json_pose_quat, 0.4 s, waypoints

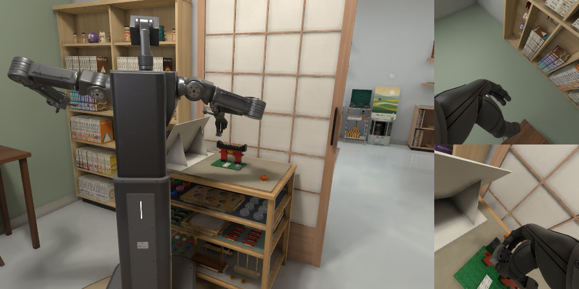R 435 -352 210, -7 3 -100, 93 -36 -8, 26, tips 12 20 104, 20 59 105, 5 59 105, -9 35 47, -18 35 43. L 440 600 346, 54 45 -71, -54 -45 -71, 41, tips 13 -12 104, 20 -66 105, 5 -66 105, -8 -33 55, -18 -33 50. Base. Camera -1232 -242 578, 97 -6 -25, -5 -100 3
{"right": {"position": [0.435, -0.352, 0.210], "rotation": [0.032, -0.824, -0.565, 0.023], "gripper": 0.026, "thumb": [0.012, 0.020, 0.104], "index": [0.020, 0.059, 0.105], "middle": [0.005, 0.059, 0.105], "ring": [-0.009, 0.035, 0.047], "little": [-0.018, 0.035, 0.043]}, "left": {"position": [0.440, 0.600, 0.346], "rotation": [0.347, -0.837, 0.392, -0.161], "gripper": 0.041, "thumb": [0.013, -0.012, 0.104], "index": [0.020, -0.066, 0.105], "middle": [0.005, -0.066, 0.105], "ring": [-0.008, -0.033, 0.055], "little": [-0.018, -0.033, 0.050]}, "base": [0.000, 0.000, 0.000]}

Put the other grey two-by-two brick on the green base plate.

{"right": {"position": [0.410, -0.324, 0.120], "rotation": [0.038, -0.863, -0.504, 0.018], "gripper": 0.012, "thumb": [0.015, 0.042, 0.097], "index": [0.019, 0.048, 0.102], "middle": [0.005, 0.047, 0.101], "ring": [-0.009, 0.036, 0.046]}, "left": {"little": [-0.017, -0.032, 0.050]}}
